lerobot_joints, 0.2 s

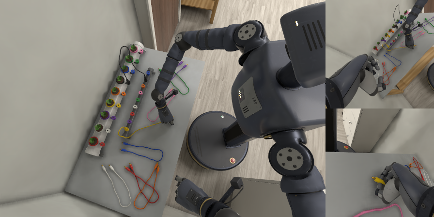R joints 53 34 -94 81 103 -47 -79, 416 -87 1, 0 0 -100, -32 95 0, 0, tips 17 36 105, 19 57 107, 7 44 65, -10 40 58, -21 41 52. L joints 55 93 -39 134 100 -63 4, 381 282 401, 0 0 -100, -77 64 0, 11, tips 17 -29 106, 17 -66 108, 6 -43 74, -10 -40 66, -22 -39 60. Torso joints 782. Base. Camera 429 223 1106, 2 -33 -94, -99 11 -5
{"right_j1.pos": 52.7, "right_j2.pos": 34.0, "right_j3.pos": -93.7, "right_j4.pos": 80.8, "right_j5.pos": 102.6, "right_j6.pos": -46.7, "right_j7.pos": -78.9, "right_grip.pos": 0, "right_thumb_x.pos": 17.2, "right_thumb_y.pos": 35.9, "right_thumb_z.pos": 105.0, "right_index_x.pos": 18.6, "right_index_y.pos": 57.3, "right_index_z.pos": 107.2, "right_middle_x.pos": 6.5, "right_middle_y.pos": 43.6, "right_middle_z.pos": 65.0, "right_ring_x.pos": -9.6, "right_ring_y.pos": 40.3, "right_ring_z.pos": 57.8, "right_little_x.pos": -21.4, "right_little_y.pos": 40.7, "right_little_z.pos": 52.3, "left_j1.pos": 55.4, "left_j2.pos": 92.9, "left_j3.pos": -39.4, "left_j4.pos": 134.4, "left_j5.pos": 100.1, "left_j6.pos": -63.2, "left_j7.pos": 3.8, "left_grip.pos": 12, "left_thumb_x.pos": 17.3, "left_thumb_y.pos": -28.6, "left_thumb_z.pos": 106.3, "left_index_x.pos": 17.4, "left_index_y.pos": -65.9, "left_index_z.pos": 107.6, "left_middle_x.pos": 6.2, "left_middle_y.pos": -43.5, "left_middle_z.pos": 74.2, "left_ring_x.pos": -9.9, "left_ring_y.pos": -40.0, "left_ring_z.pos": 65.6, "left_little_x.pos": -21.7, "left_little_y.pos": -39.0, "left_little_z.pos": 59.8, "t1.pos": 782.2, "forward.pos": 0.0, "left.pos": 0.0, "turn_left.pos": 0.0}

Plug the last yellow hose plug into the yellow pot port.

{"right_j1.pos": 54.0, "right_j2.pos": 36.9, "right_j3.pos": -93.5, "right_j4.pos": 86.0, "right_j5.pos": 99.8, "right_j6.pos": -44.1, "right_j7.pos": -74.2, "right_grip.pos": 0, "right_thumb_x.pos": 19.6, "right_thumb_y.pos": 52.0, "right_thumb_z.pos": 96.5, "right_index_x.pos": 22.2, "right_index_y.pos": 40.5, "right_index_z.pos": 96.7, "right_middle_x.pos": 6.5, "right_middle_y.pos": 43.6, "right_middle_z.pos": 64.1, "right_ring_x.pos": -10.1, "right_ring_y.pos": 41.1, "right_ring_z.pos": 56.5, "right_little_x.pos": -21.3, "right_little_y.pos": 41.6, "right_little_z.pos": 51.4, "left_j1.pos": 55.4, "left_j2.pos": 92.9, "left_j3.pos": -39.4, "left_j4.pos": 134.5, "left_j5.pos": 100.1, "left_j6.pos": -63.2, "left_j7.pos": 3.9, "left_grip.pos": 12, "left_thumb_x.pos": 17.3, "left_thumb_y.pos": -28.5, "left_thumb_z.pos": 106.3, "left_index_x.pos": 17.3, "left_index_y.pos": -66.2, "left_index_z.pos": 107.6, "left_middle_x.pos": 6.4, "left_middle_y.pos": -43.4, "left_middle_z.pos": 74.7, "left_ring_x.pos": -10.0, "left_ring_y.pos": -40.1, "left_ring_z.pos": 65.7, "left_little_x.pos": -21.4, "left_little_y.pos": -39.0, "left_little_z.pos": 60.1, "t1.pos": 782.2, "forward.pos": -0.1, "left.pos": 0.0, "turn_left.pos": 0.0}
